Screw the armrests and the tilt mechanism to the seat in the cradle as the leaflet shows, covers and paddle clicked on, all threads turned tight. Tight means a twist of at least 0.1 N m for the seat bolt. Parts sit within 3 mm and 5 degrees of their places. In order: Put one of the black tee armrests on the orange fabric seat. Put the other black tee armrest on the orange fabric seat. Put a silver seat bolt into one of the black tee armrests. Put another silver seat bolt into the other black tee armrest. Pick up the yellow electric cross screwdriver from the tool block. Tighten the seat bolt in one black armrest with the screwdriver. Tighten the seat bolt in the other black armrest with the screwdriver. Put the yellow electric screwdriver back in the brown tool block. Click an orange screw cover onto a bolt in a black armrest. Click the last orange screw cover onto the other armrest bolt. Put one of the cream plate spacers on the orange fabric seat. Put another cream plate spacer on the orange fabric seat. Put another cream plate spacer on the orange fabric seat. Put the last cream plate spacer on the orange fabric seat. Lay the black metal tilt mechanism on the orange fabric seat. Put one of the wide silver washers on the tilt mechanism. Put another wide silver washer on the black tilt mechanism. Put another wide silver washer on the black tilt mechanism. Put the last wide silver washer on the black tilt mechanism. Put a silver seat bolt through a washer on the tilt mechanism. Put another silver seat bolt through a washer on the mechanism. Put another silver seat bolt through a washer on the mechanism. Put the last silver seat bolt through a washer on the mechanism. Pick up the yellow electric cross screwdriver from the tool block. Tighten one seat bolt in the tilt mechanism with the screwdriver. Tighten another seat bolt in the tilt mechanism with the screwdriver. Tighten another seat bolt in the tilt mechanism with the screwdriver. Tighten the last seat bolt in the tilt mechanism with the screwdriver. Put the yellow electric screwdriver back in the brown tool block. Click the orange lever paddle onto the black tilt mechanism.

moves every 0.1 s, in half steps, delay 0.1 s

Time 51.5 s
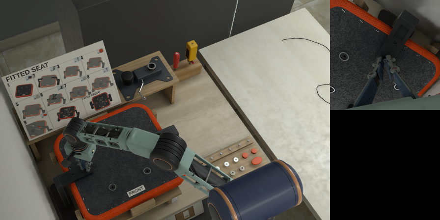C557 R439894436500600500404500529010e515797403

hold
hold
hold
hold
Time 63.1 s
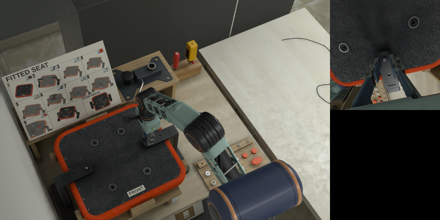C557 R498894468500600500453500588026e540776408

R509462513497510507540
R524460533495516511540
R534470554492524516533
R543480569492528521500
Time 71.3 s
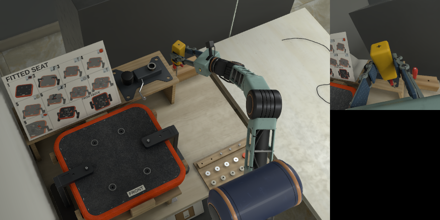C557 R528855544429537560565500576041e586777432

R462474403500484500500
R462476403500484500500
R461476400499482502500
R462478403497482501500
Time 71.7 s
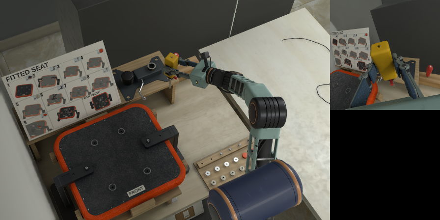C557 R520850522423537552556499583041e585768419

R460480402500484500500
R461484400500484500500
R461486400499484502500
R463490401500484500500
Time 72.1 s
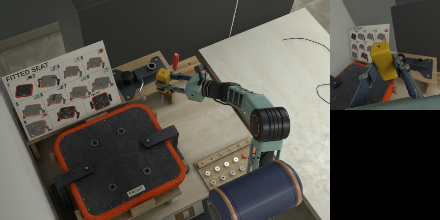C557 R512845500418538543546500589041e584762406

R461492400500484500500
R461496400500484500500
R467506414500484500500
R472516427499486502500
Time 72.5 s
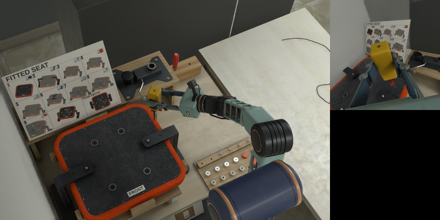C557 R504844478414538534536499593041e582758393

R482520454499492502500
R490522475500494500500
R495514491
hold
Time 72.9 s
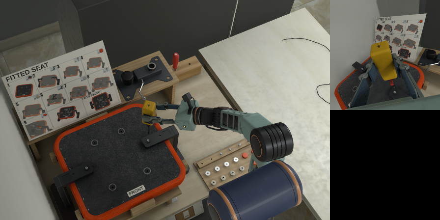C557 R500848467411537527529499596041e582758392

hold
hold
R501516498497500501500
R501532498
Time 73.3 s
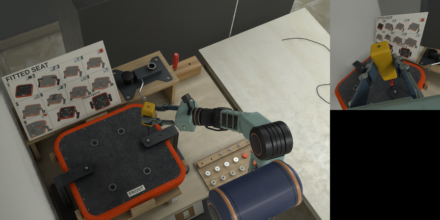C557 R500849467411538527529500596041e582758392

R500534500497500501500
R500522500
R501514498
R500512500
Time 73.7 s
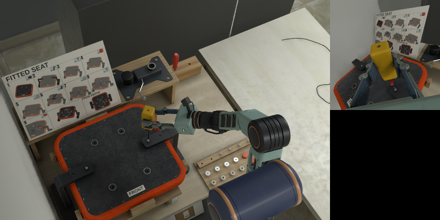C557 R500855467411538526528502596041e581760399

R500506500
hold
hold
hold
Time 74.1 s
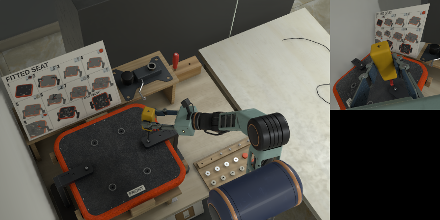C557 R500857466411538526529502596041e581760400

R500504500
R500510500
R500512500
R500514500
R499516502
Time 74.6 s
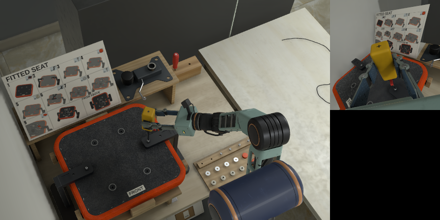C557 R500857466411537526528501596041e581760401

hold
hold
R500516500
R500518500
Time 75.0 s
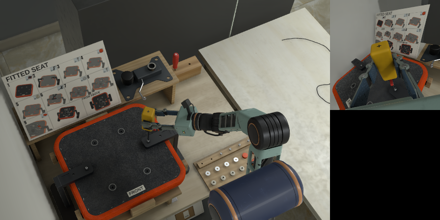C557 R500857466411536526528501596041e581760401

hold
hold
hold
hold
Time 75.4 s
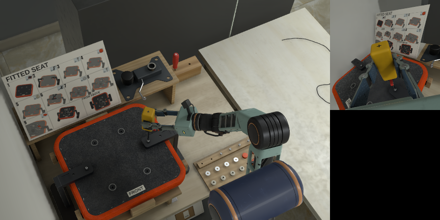C557 R500857466410536526528501596041e581761402

hold
hold
R500516500
hold
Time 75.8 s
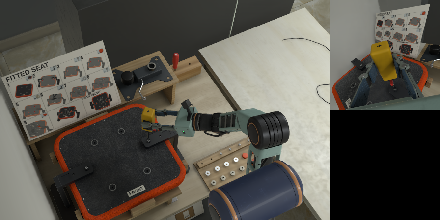C557 R500858466410536526528501596041e581761402

R500518500
hold
hold
hold
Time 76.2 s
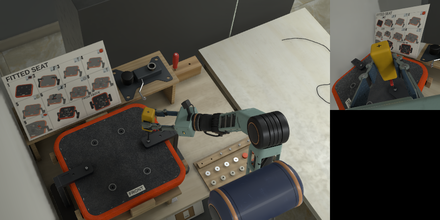C557 R500858466410536526528501596041e581761402

hold
hold
R500516500
R500518500
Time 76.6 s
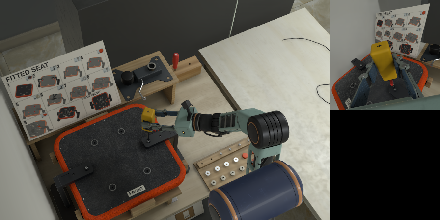C557 R500858466410536526528501596041e581761402

hold
hold
hold
R502516501
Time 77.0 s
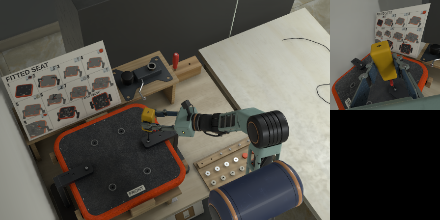C557 R500858466410536525528501596041e581761403

hold
R502518501
hold
hold
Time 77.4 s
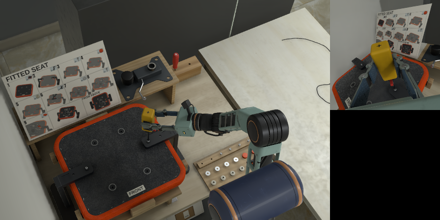C557 R500858466410536524526501596041e581761404

hold
R502516501496500494500
R502512501496494494500
R502504501
R503494499
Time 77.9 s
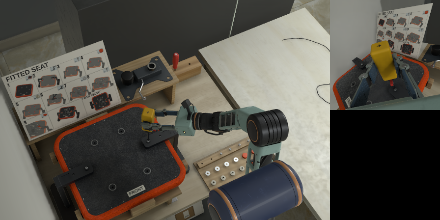C557 R500858467409536522524501597041e581762405

R501484498
R499474497
R491466491500498500500
R474468485501496503500
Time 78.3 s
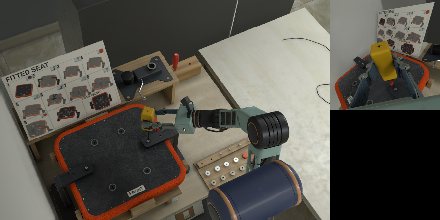C557 R500856467410538522524502597041e582760400

R448470475501492503500
R427472463500490500500
R416476458500492500500
R410480456501492503500
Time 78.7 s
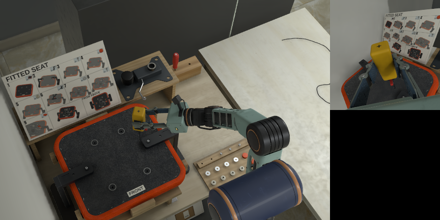C557 R489849461409538517519502598041e580759396

R411486454501490503500
R411488454499490502500
R409490453499490502500
R409492455500492500500
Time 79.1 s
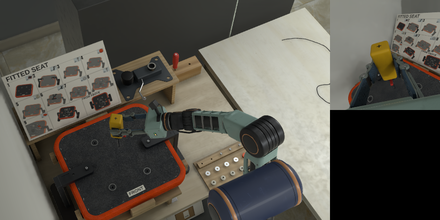C557 R469846451408537510512502599041e576759396

R410496456500492500500
R413500455501490503500
R422506459501492503500
R438514468499494502500
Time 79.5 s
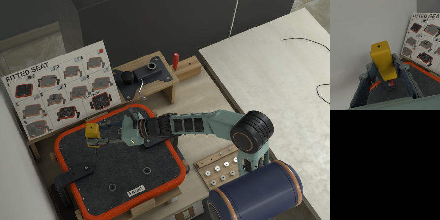C557 R450845441407537504505501600041e569762401

R461520479500496500500
R484522492500498500500
R496514498
hold
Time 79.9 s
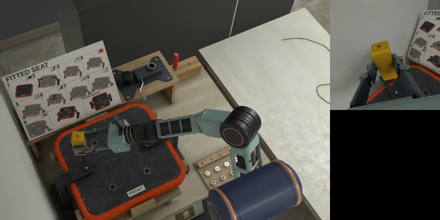C557 R440849436407537501501502600041e564765407

hold
hold
R504514502
R506530501
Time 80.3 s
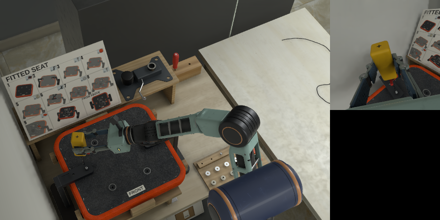C557 R440850436407537501501502600041e563765407

R506530501
R503520499
R503514499
R502512501
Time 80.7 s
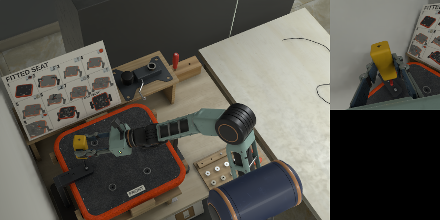C557 R441856436407537501501502600041e561767410

R500506500
hold
hold
R500506500
R500510500
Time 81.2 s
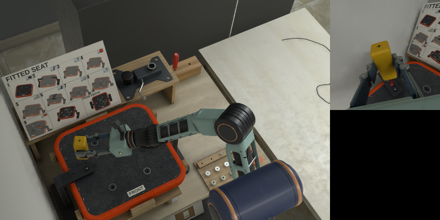C557 R441857436407537501501502600041e561767411

R500516500
R499518502
R499520502
hold
